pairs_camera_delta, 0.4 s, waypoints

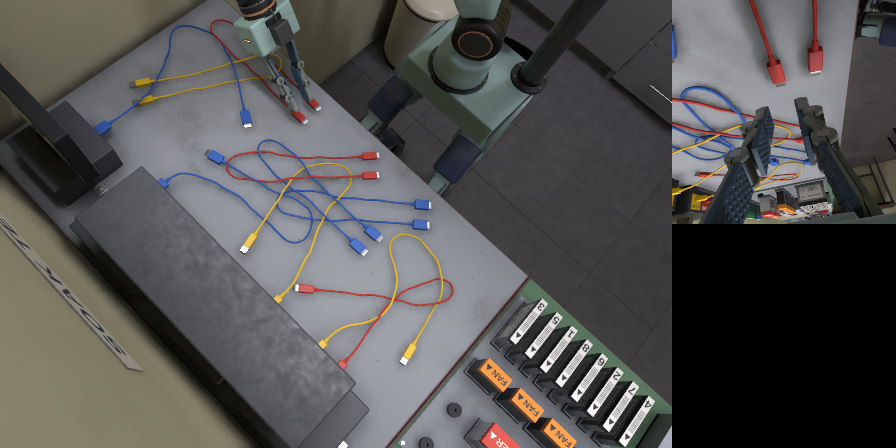R -77 -258 1026, 31 65 69, 68 -66 31, 26. Base. Camera 1786, 12 -32 -94

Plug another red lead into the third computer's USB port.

position x=-8 y=+15 z=+50 rotation rx=-0.1 ry=+0.3 rz=+0.7
